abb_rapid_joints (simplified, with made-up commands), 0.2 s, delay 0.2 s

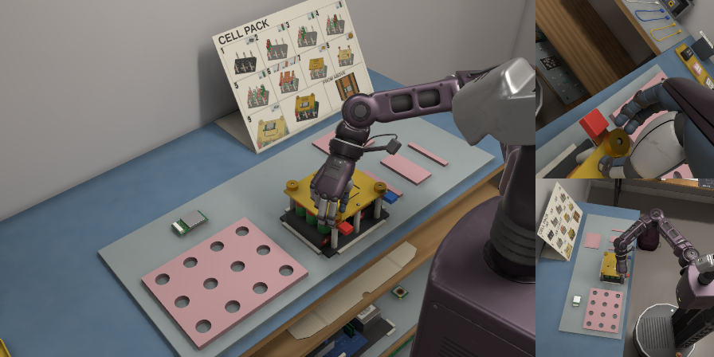R joints 91 67 -101 109 121 -62 -65, 404 -190 967, 0 0 -100, -11 99 0, 32, tips 14 17 104, 20 62 105, 5 62 105, -9 34 55, -18 33 50. Torso joints 679. Base. Camera -23 449 1708, 52 -56 -65, -75 -65 -4
MoveAbsJ [91.3,66.8,-100.6,108.9,120.8,-61.6,-65.1], v10, fine, tool0;
g_MoveTo 32.3;
Set_thumb [14.5,17.0,104.2];
Set_index [19.8,61.7,105.2];
Set_middle [5.4,62.1,105.4];
Set_ring [-8.7,34.1,55.1];
Set_little [-18.2,33.2,50.0];
Set_torso [678.8];
Set_base [0.0,0.0,0.0];

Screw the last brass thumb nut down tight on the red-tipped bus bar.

MoveAbsJ [91.3,66.7,-100.5,108.7,121.1,-62.1,-65.7], v10, fine, tool0;
g_MoveTo 23.7;
Set_thumb [13.1,24.0,104.2];
Set_index [19.8,53.7,105.1];
Set_middle [5.4,53.1,105.4];
Set_ring [-8.7,34.2,54.5];
Set_little [-17.4,33.0,49.1];
Set_base [0.1,0.1,0.0];
